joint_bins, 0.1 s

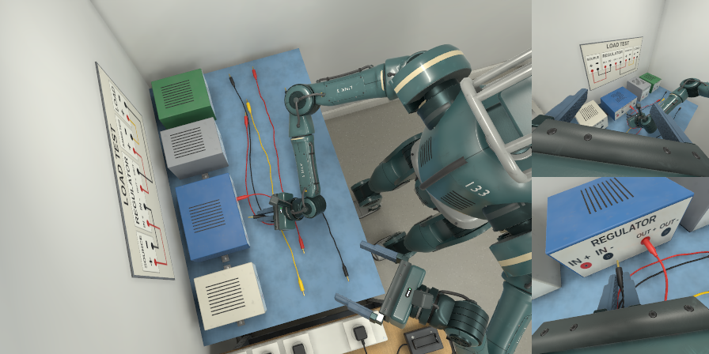R joints 63 28 -104 93 14 -80 -69, 534 -164 61, 68 -30 -66, -39 -92 2, 11. L joints 49 40 -14 134 -107 74 4, 425 100 495, 58 -75 -30, -81 -56 -18, 110. Torso joints 484. Base. Camera 560 69 1291, -7 -27 -96, -90 43 -5

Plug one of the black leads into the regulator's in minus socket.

130 133 125 129 125 141 122 0 128 128 128 128 128 128 128 255 128 128 128 128
